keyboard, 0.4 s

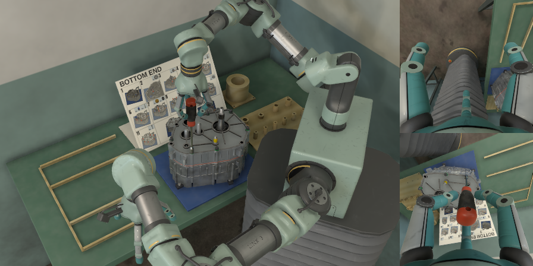R -22 924 1032, 0 100 0, -97 0 24, 38, tips 0 -27 146, 23 13 146, -24 14 146. L -140 983 646, 0 100 1, -85 0 52, 142, tips 0 82 146, 71 -41 147, -71 -41 147. Base. Camera 1295, 0 70 71, 100 0 0

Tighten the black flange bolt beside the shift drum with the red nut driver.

R> q8 x23 thumb 0 5 0 index -3 -2 0 middle 4 -2 0
